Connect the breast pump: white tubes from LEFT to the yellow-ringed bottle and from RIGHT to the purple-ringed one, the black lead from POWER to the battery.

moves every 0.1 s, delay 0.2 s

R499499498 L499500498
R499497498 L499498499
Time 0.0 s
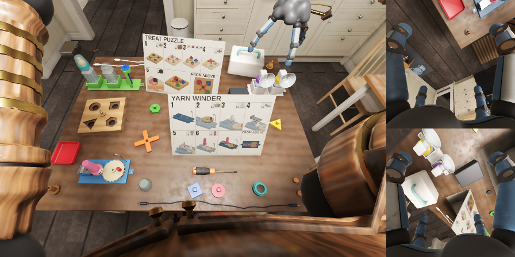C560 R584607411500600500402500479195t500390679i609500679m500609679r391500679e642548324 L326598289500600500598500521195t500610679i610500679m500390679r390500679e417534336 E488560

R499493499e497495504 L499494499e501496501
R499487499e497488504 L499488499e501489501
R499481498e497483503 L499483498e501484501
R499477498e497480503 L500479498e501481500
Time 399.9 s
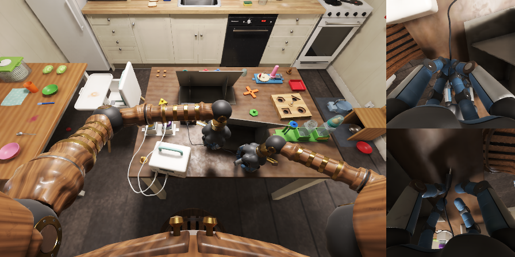C557 R566725337473596511411479458032t500474679i526500679m500526678r474500679e653619260 L524693347500600500465500594000t500510681i511501680m504491683r493499682e421622335 E500557

R499499500499502499500
R499500501499505498500
R499501502498507496500
R499502503497508495500
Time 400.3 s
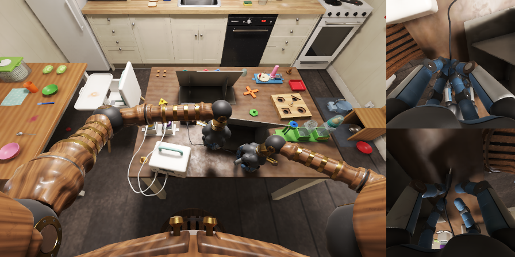C557 R566725338474596511410480461032t500474679i526500679m500526678r474500679e653619260 L524693347500600500465500594000t500510681i511501680m504491683r493499682e421622335 E500557

R498502504497509495500
R498502504498510495500
R499501503499508495500
R499500501499505496500
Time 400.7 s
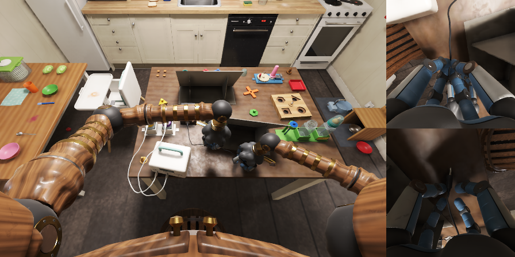C557 R567726339481598510405484473032t500474679i526500679m500526678r474500679e650623262 L524693347500600500465500594000t500510681i511501680m504491683r493499682e421622335 E500557

hold
hold
R499500499
hold
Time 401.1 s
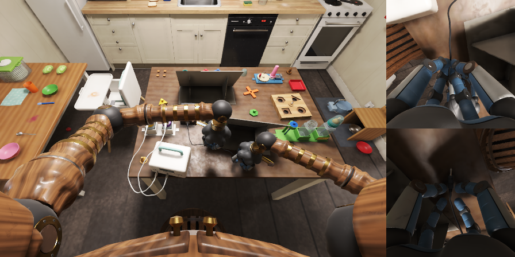C557 R567727340486599509403488480032t500474679i526500679m500526678r474500679e648626264 L524693347500600500465500594000t500510681i511501680m504491683r493499682e421622335 E500557

hold
hold
hold
R498499500500502500500
R497499500500502499500
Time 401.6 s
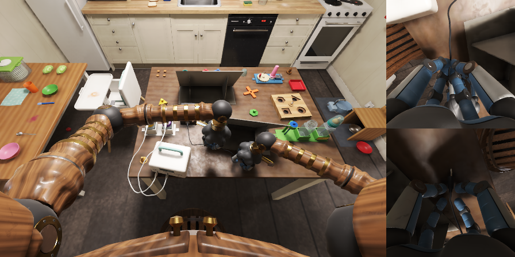C557 R567727340486599509403488480032t500474679i526500679m500526678r474500679e648626264 L524693347500600500465500594000t500510681i511501680m504491683r493499682e421622335 E500557

R497499500499502499500
R497499501499502499500
hold
hold
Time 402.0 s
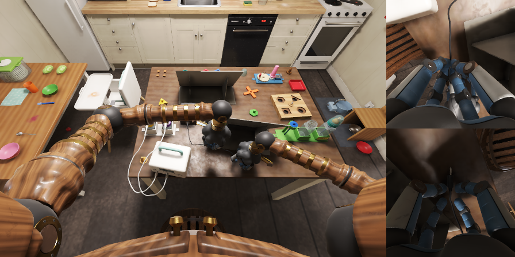C557 R566727341487599509402489483032t500474679i526500679m500526678r474500679e647627265 L524693347500600500465500594000t500510681i511501680m504491683r493499682e421622335 E500557

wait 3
Rr501500500
R499500499t500505500i495500500m500496500r505500500
hold
Rt500505500i495500500m500496500r506500500
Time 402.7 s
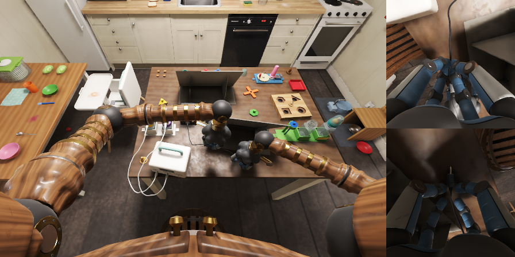C557 R566727341488599509402489484032t500474679i526500679m500526678r475500679e647627266 L524693347500600500465500594000t500510681i511501680m504491683r493499682e421622335 E500557

Rt500505500i495500500m500496500r506500500
Rt500505500i495500500m500496500r506500500
Rt500505500i494500500m500495500r506500499
Rt500505500i494500499m500495500r506500499
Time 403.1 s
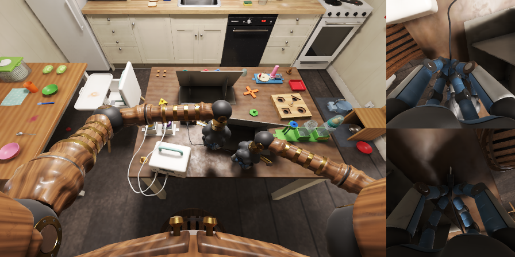C557 R566727341488599509402489484021t500481679i520500679m500521679r481500679e647627265 L524693347500600500465500594000t500510681i511501680m504491683r493499682e421622335 E500557

Rt500505500i494500500m500495500r506500500
Rt500505500i494500500m500495500r505500500
Rt500506500i495500500m500495500r506500500
Rt500506500i493500500m500494500r508500501
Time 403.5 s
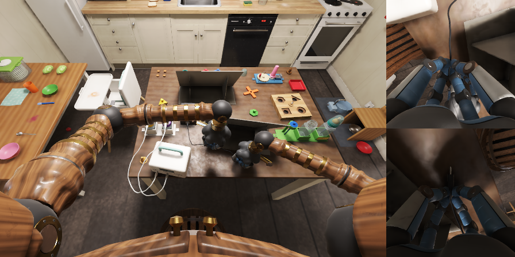C557 R566727341488599509402489484009t500487679i513500679m500516679r488500679e647627265 L524693347500600500465500594000t500510681i511501680m504491683r493499682e421622335 E500557

Rt500508499i491499501m500493499r509499500
Rt500509499i490499499m500492499r509499498
Rm500490499
Rt500508496i492499496
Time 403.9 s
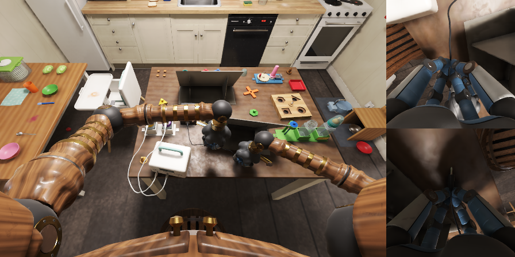C557 R566727341488599509402489484003t500490682i511501682m500513681r490501683e647627265 L524693347500600500465500594000t500510681i511501680m504491683r493499682e421622335 E500557

Rt500519490i475499487m500479486r525499487
Rt500528484i461499476m500466474r540499475
Rt500534479i452499467m500459466r548499466
R499499499t500533479
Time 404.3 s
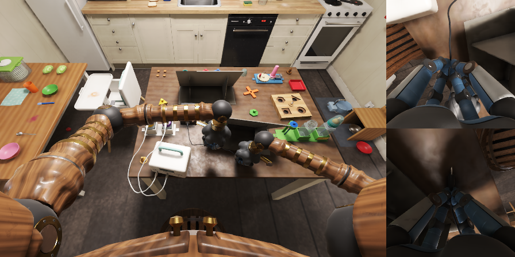C557 R566727341488599509402489483000t500491683i510501684m500511683r489501684e647627266 L524693347500600500465500594000t500510681i511501680m504491683r493499682e421622335 E500557

Rt500526484i462498476m500466475r539498475
Rt500520489i472498484m500474483r530498483
Rt500518490i475498486m500477485r527498485
hold
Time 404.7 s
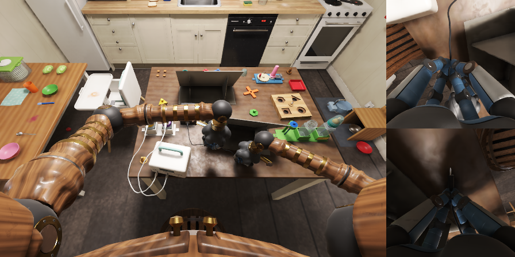C557 R566727341488599509402489483000t500493682i509502683m500512682r490502684e647627265 L524693347500600500465500594000t500510681i511501680m504491683r493499682e421622335 E500557

R499497498
R499494498i474498486 L498499499
R498488496500500499500 L496499498500501500500
R497483492499500498500 L494499498500502500500
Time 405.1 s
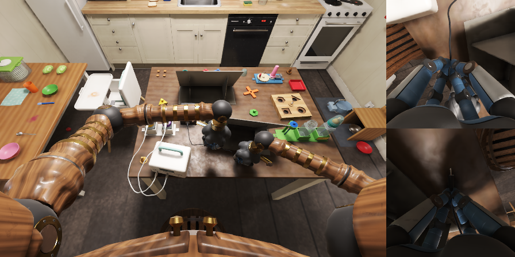C557 R566727341488599509402489484000t500493682i509502683m500513682r490503684e647627265 L524693347500600500465500594000t500510681i511501680m504491683r493499682e421622335 E500557

R496477487498500497500e503496502 L493499498500503500500
R494473483498500497500t500519490i472498485m500474484r529497484 L491499498500504500500
R492471477498500497500t500522488i468498482m500471481r533497481 L489499498500505500500
R490470472497500497500t500525485i464498478m500467478r537497477 L488499498500505500500
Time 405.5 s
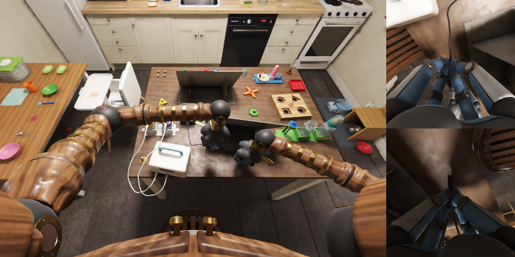C557 R565719338490599508402491484000t500493682i509502683m500513682r490503684e648625265 L523693347500600500468500595000t500510681i511501680m504491683r493499682e419622334 E500557

R489470470497500496500t500528483i460498474m500464474r541497474 L488499497500505500500
R490470469497500496500t500530481i457498471m500461471r544497470 L487499497500506500500
R490472471497499497500t500532479i454498468m500458468r547497467 L487499498499505500500
R491476474497499497500 L489499498499504500500
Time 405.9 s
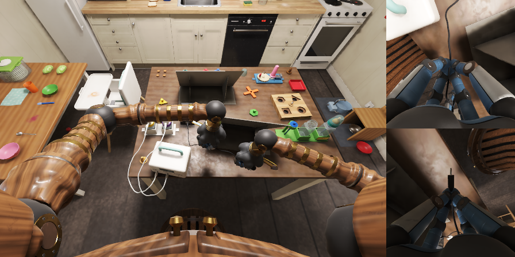C557 R562706327495600505401496484000t500493682i509502683m500512682r491503683e651622265 L518693346500600500475500597000t500510681i511501680m504491683r493499682e414621334 E500557

R493481480497500497500 L492499499500504500500
R496487486 L495499499
R498493492 L496500499500501500500
R499498496499500499500t500529482i458498472m500461472r543497471
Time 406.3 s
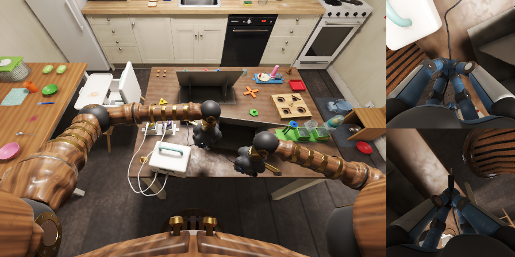C557 R559696316499600502401499484000t500494682i508502683m500512682r491503683e652620267 L514692346500600500482500598000t500510681i511501680m504491683r493499682e410619334 E500557

Rt500523487i467498481m500469480r534497480 L499499499
R498499500t500518491i475498487m500476486r527497486
hold
hold
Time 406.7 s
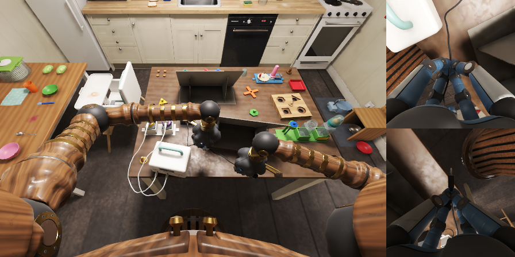C557 R559694314500600501401500484000t500493682i508502683m500513682r490503683e652619267 L513693346500600500483500599000t500510681i511501680m504491683r493499682e409619334 E500557

Ri474498486
hold
L498499499
L497499500
